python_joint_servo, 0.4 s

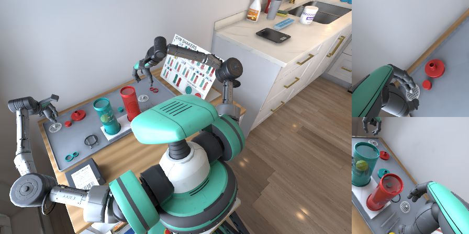R joints 147 46 -87 103 99 -83 39, 536 -103 248, 0 0 -100, 93 37 0, 59, tips 15 10 124, 24 84 126, 7 84 126, -10 40 66, -21 39 60. L joints 124 51 -84 68 89 -71 6, 719 327 126, 0 -1 -100, -98 20 0, 23, tips 15 -28 124, 23 -66 125, 6 -66 125, -10 -40 66, -21 -39 59. Torso joints 83. Base. Camera -116 193 786, 53 -39 -75, -61 -79 -2
right.servo_j([2.574, 0.810, -1.511, 1.798, 1.724, -1.455, 0.678])
right.gripper.move(0.059)
right.move_thumb(0.015, 0.010, 0.124)
right.move_index(0.024, 0.084, 0.126)
right.move_middle(0.007, 0.084, 0.126)
right.move_ring(-0.010, 0.040, 0.066)
right.move_little(-0.021, 0.039, 0.060)
left.servo_j([2.164, 0.892, -1.472, 1.180, 1.551, -1.232, 0.099])
left.gripper.move(0.023)
left.move_thumb(0.015, -0.028, 0.124)
left.move_index(0.023, -0.066, 0.125)
left.move_middle(0.006, -0.066, 0.125)
left.move_ring(-0.010, -0.040, 0.066)
left.move_little(-0.021, -0.039, 0.059)
torso.move(0.083)
base.move(0.000, 0.000, 0.000)

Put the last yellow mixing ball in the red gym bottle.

right.servo_j([2.486, 1.050, -1.598, 2.052, 1.597, -1.357, 0.733])
right.move_thumb(0.015, 0.009, 0.124)
left.servo_j([2.067, 0.740, -1.504, 0.903, 1.455, -1.109, 0.175])
left.gripper.move(0.025)
left.move_thumb(0.015, -0.026, 0.125)
left.move_index(0.023, -0.067, 0.125)
left.move_middle(0.006, -0.067, 0.125)
left.move_ring(-0.010, -0.041, 0.066)
